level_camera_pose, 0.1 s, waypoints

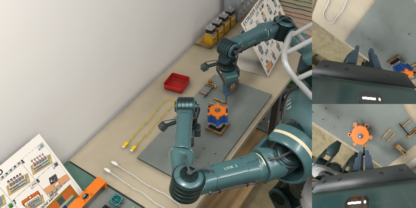R 176 996 1122, 0 100 0, -22 0 97, 7. L 11 1049 893, 0 100 0, 12 0 99, 29. Base. Camera 1193, -7 68 73, 99 10 0
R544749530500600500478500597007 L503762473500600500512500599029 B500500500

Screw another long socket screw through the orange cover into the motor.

R544751531501600501459500591000 L503762473500600500510500599030
